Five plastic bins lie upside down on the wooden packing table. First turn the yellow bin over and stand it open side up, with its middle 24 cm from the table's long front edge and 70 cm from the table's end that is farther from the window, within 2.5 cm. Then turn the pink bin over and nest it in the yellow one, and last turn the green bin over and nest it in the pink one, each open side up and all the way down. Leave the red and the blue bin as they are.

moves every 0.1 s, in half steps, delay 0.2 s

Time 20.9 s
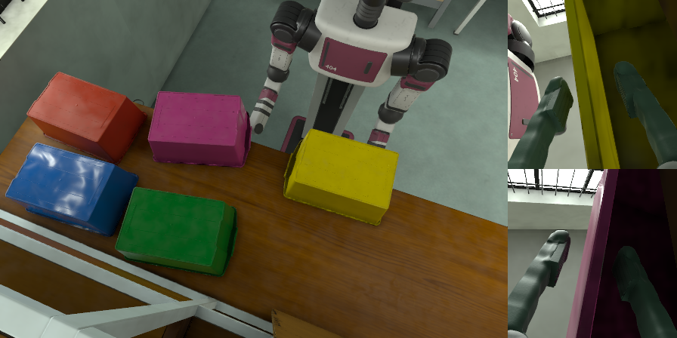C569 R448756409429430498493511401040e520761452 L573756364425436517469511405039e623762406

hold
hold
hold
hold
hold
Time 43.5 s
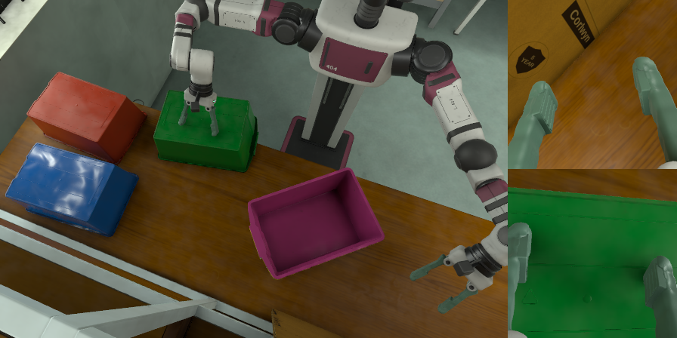C569 R453728371482586452406500535100e454686456 L600704249443568454442506581070e637689329

R472464489492498486460
R449466479484496475460
R438470481479496470460
R435474487477496471460
R438478497474496473460
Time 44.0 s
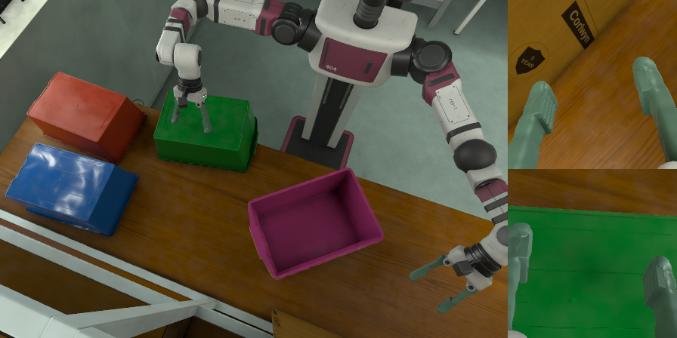C569 R443719368498583444407519532088e454684456 L599704249443568454442506581070e637689329

R442478506472496473461
R446478517472498475500
R449480523472498477500
R452484530470498476500
R459486535470498476500
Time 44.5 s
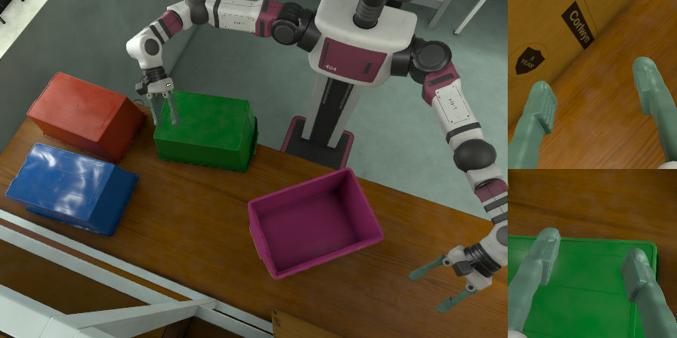C569 R429714370517567428414546521048e454691457 L599704249443568454442506581070e637689329

R464488542470500476500
R467488547469500478500
R473490550469500478500
R478492553469500478500
R484492556467500480500
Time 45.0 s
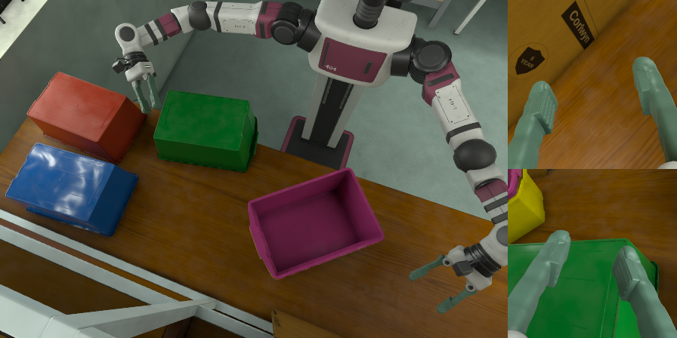C569 R418709381529538412426567504040e455699457 L599704249443568454442506581070e637689329

R488494557467500480500
R492494557467502480500
R496496558467502480500
R500500557467502480500
R505500554467502480500
